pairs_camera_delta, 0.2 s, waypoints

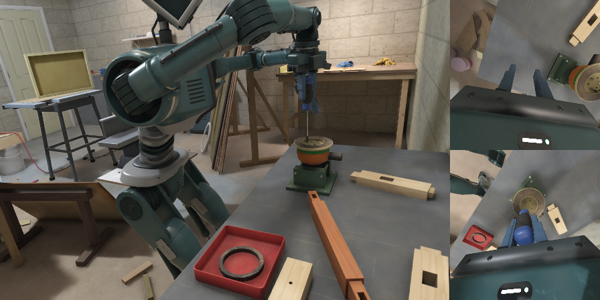R 248 -168 891, 10 93 35, 87 -25 42, 28. L 341 -155 1106, 39 89 24, -31 37 -88, 38. Base. Camera 1227, -10 -93 -34

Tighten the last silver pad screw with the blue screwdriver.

R: position x=+0 y=+0 z=+0 rotation rx=-2.8 ry=-27.1 rz=-10.0 grip=-27 | L: position x=+0 y=+0 z=+0 | base forward=+0 left=+0 turn_left=+0.0
